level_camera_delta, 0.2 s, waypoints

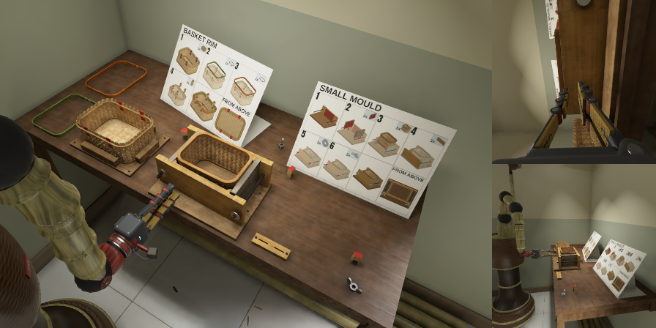R -167 786 576, 50 0 87, 0 100 0, 19. Base. Camera 869, 5 75 66, 100 -6 0

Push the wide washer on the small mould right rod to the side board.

R552508465500500500500 B500500500
